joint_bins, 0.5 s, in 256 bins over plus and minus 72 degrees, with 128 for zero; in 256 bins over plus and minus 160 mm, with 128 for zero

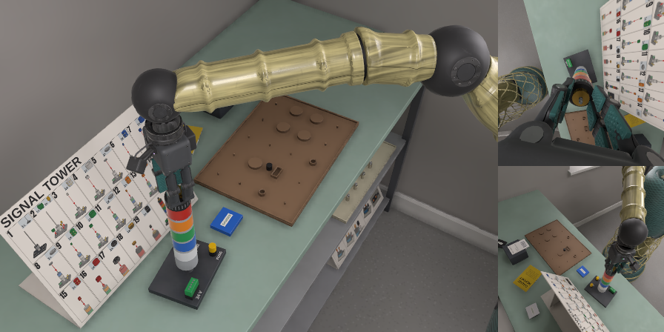R joints 135 -16 41 52 -19 -84 156, 807 251 301, 0 -1 -100, 91 -41 0, 34. Torso joints 517. Base. Camera 307 757 1122, 37 -57 -74, -84 -54 0

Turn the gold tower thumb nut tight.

121 135 147 128 107 124 35 78 128 128 128 128
